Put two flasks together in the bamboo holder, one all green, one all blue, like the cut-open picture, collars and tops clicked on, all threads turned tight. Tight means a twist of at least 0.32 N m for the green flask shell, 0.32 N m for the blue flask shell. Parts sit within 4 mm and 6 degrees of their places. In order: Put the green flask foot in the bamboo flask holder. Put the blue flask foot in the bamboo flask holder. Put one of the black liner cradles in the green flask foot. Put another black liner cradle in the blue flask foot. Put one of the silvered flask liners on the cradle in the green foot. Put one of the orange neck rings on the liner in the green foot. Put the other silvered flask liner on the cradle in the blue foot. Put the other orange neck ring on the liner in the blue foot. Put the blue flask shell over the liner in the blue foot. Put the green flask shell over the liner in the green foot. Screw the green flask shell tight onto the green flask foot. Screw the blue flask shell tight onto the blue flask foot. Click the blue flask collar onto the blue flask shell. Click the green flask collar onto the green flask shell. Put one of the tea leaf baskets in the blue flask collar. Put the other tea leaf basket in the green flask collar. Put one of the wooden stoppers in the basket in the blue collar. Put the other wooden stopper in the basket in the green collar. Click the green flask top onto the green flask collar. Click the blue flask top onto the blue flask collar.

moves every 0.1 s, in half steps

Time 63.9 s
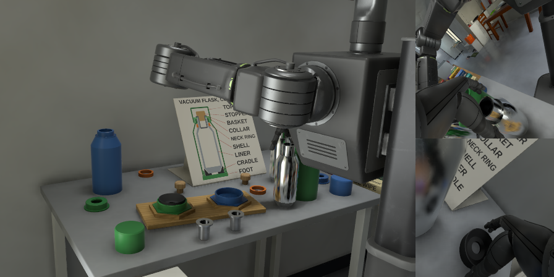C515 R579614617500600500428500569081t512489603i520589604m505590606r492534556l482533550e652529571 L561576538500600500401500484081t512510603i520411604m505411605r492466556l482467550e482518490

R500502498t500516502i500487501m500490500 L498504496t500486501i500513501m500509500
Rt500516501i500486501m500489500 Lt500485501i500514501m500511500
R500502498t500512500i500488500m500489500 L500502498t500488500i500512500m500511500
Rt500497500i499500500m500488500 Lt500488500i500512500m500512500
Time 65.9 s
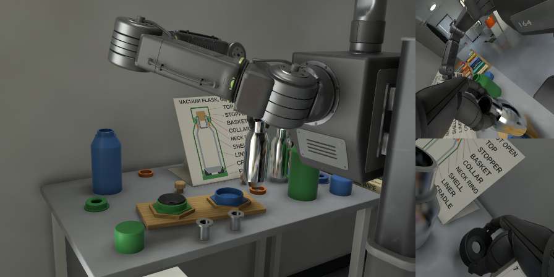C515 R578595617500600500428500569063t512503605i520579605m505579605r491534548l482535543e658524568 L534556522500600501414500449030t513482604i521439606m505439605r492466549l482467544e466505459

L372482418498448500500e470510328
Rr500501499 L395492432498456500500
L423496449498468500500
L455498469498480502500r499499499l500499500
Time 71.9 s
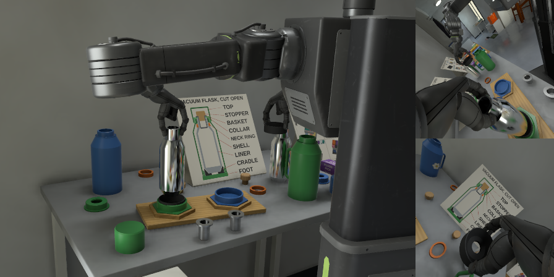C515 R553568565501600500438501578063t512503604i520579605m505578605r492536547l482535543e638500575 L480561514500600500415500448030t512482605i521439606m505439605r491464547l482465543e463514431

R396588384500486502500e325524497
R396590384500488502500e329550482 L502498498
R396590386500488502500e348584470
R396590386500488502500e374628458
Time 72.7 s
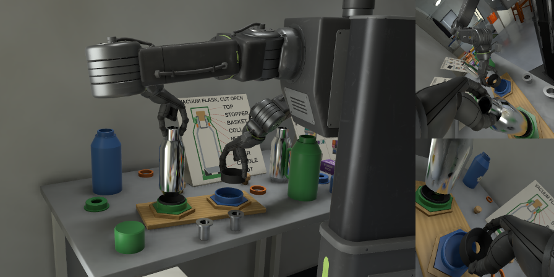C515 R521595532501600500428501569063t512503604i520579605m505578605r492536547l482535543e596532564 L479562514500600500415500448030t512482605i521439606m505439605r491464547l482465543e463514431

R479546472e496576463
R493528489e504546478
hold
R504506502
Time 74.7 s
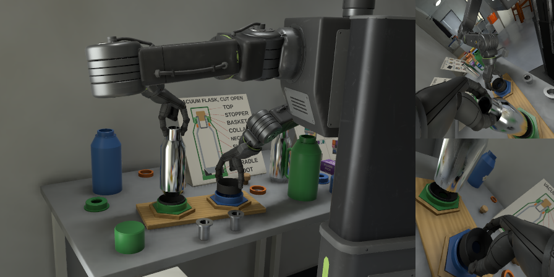C515 R519601530500600500428500569063t512503604i520579605m505578605r492536547l482535543e597542559 L480562514500600500415500448030t512482605i521439606m505439605r491464547l482465543e463514431

R504530498e510532485 L498522496500500496500
R504530498e510536483 L498526496
R502522498e507526487 L502526496
L502524498
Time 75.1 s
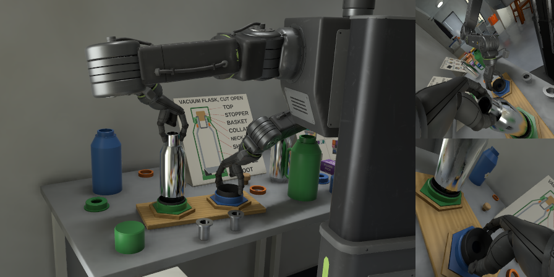C515 R520606530500600500428500569063t512503604i520579605m505578605r492536547l482535543e598547557 L480566513502600500415502448030t512482605i521439606m505439605r491464547l482465543e463514431

L502516498
L502508498
hold
hold
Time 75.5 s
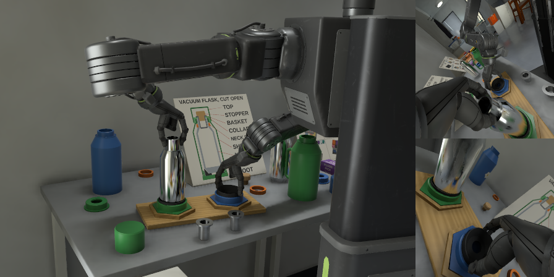C515 R519606530500600500428500569063t512503604i520579605m505578605r492536547l482535543e599548556 L480568513502600500415502448030t512482605i521439606m505439605r491464547l482465543e463514431

hold
R502500498500498500500t502522499i499487501m500491500 L502498498500498502500t502479494i498513497m500508498
R502500498500496500500t501507500i500496500m500497500e504510496 L502498498500496502500t501493499i499505499m500503499
Rt500499500i500501500m500501500e506510497 Lt500501500i500499500m500499500
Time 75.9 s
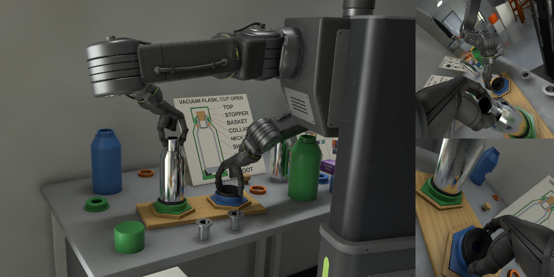C515 R519606530500600500427500568064t513502604i520579605m505578605r492536547l482535543e599548556 L479568513502600500415501447031t512482605i521439606m505438605r491464547l482465543e463514431

R504496500t500499500 L502494500t500501500i500499500m500499500
R505478509t500499500i500502500m500502500 L502476502500498500500t500501500i500498500m500498500
R511460525t500499500i500502500m500502500 L499460510500494500500t500501500i500498500m500498500
R525456565t500494500i500505500m500506500r500499501l500500501e536462540 L485476545502476500500t500505500i500495500m500495500r500501501l500501501
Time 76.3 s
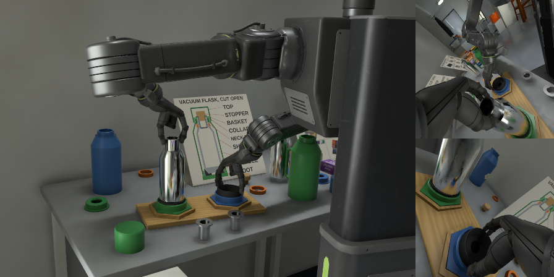C515 R520604531500600500426500568069t513500604i520582605m505581605r492536547l482535543e600548557 L479566514502600500416501446036t512485605i521436606m505436606r491464547l482465543e463514431

R541464607t500489499i499505500m500509500r500499504l500499503e564452555 L473510584500456500500t500510500i499491500m500490500r500502503l500500502
R553470642t500491499i500506499r500499503e586446560 L459544616500438500500t501514500i499487500m500486500r500501505l500502504
R562468657500502500500t500496499m500503500r500499506l501499504e598444557 L453566634500430502500t501513499i499487499m500486499l500501502
R572454655r500499504e607436552 L451576640502426502500m500492499r500500502l501502503
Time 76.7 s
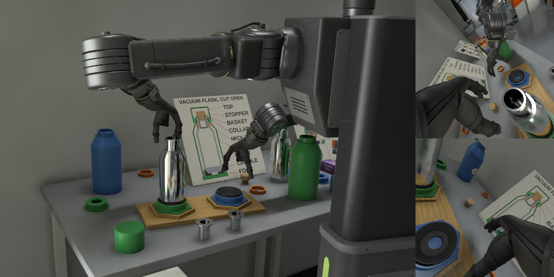C515 R527598550500600500426500568081t513490603i520588604m505589605r492534551l482533546e613540566 L474570530502600499434501425063t513498605i520423606m505422606r491466552l481467546e457512442

R585438642r500499504l500499503 L451578638502426502500t500504500m500497500r500500502l501501502
R596418621r500500502 L453578638504426502500l501501502
R606404604 L453580638504426504500r500500502
R609392590500502500500l500500501 L453580640504426504500r500500502l500500501
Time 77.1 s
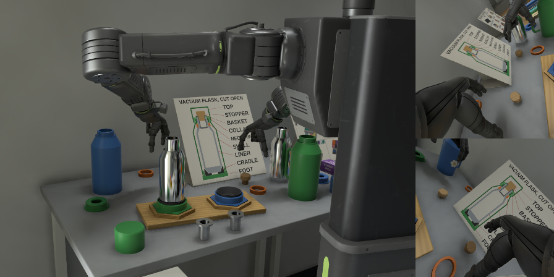C515 R541587571500600500427500568081t513490603i520589604m505589605r492534555l482532549e632529572 L465583552502600499470499405070t513502605i520419605m505419605r491466554l482468549e451510462

R612386580 L453580640504426504500l500500501e501514661
R611386574 L453580642504426502500
R603396567 L453578642504426502500
R581436551 L453578636502428502500
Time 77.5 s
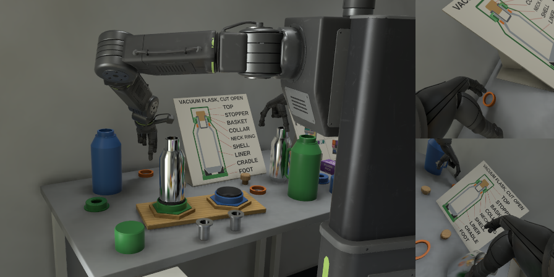C515 R556572583500600500427500569081t513490603i520589604m505589605r492534555l482533550e651516572 L458594571501600499505499400070t513502605i520419605m505419606r491466555l482468549e453514487

R553480532 L458576624502434504500
R529504515 L470572589502452504500
L482564552504470504500
L492544521
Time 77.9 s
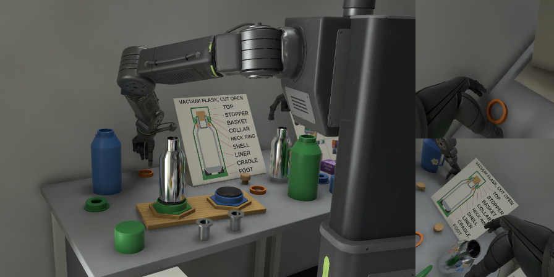C515 R565567589500600500427500569081t513490603i520589604m505589605r492534555l482533550e658515570 L452606590501600499537498407070t513502605i520419605m505419606r491466555l482468550e460523505

R502500496 L497524506
hold
hold
hold
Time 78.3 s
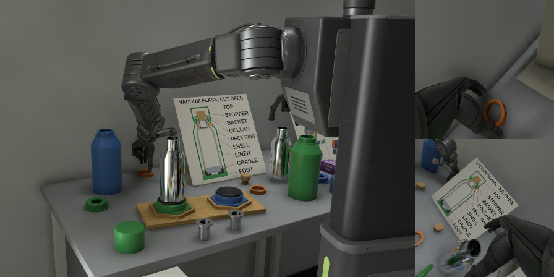C515 R565567588500600500427500569081t513490603i520589604m505589605r492534555l482533550e658515570 L451611592500600500541500409070t513502605i520419605m505419606r491466555l482468550e462525507

hold
hold
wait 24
R500516498 L502508498
R500532498 L502520496
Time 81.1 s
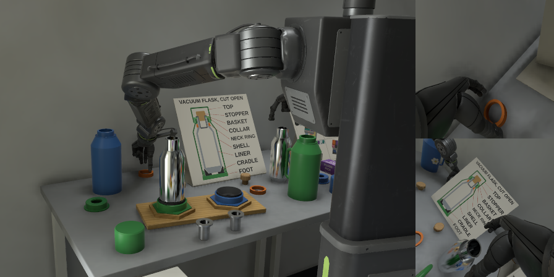C515 R565568588500600500427500569081t513490603i520589604m505589605r492534555l482533550e658515570 L451611592500600500541500409070t513502605i520419605m505419606r491466555l482468550e462526507

R500546498 L502530498e514514518
R502550498 L500534496
R502538498 L500524498500500500500
hold
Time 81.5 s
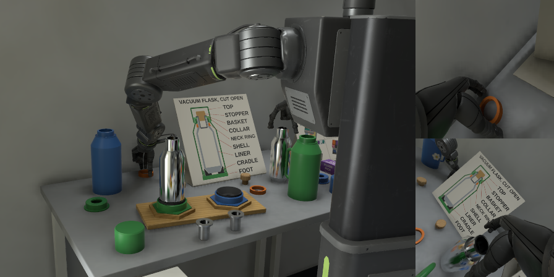C515 R565575589500600500427500569081t513490603i520589604m505589605r492534555l482533550e657519569 L451616592500600500541500409070t513502605i520419605m505419606r491466555l482468550e464528509

hold
hold
hold
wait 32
R502502498t500510501i500491501m500495500 L502500498t500496500i500507501m500505500
